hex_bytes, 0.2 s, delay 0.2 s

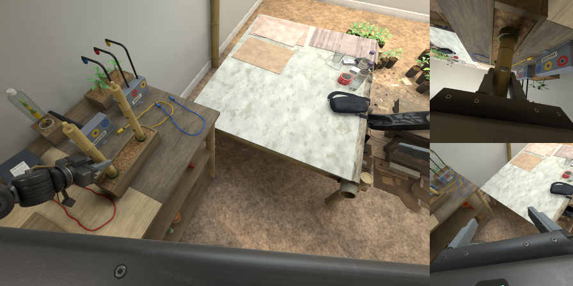R 481 397 265, -32 61 72, 92 0 40, 110. L -381 625 329, 32 64 70, -91 0 41, 31. Base. Head 5 57. Camera 795, 0 84 54, 100 0 0

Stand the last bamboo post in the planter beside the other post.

8008008008008008000008008008008018087FEFFF800800800800800
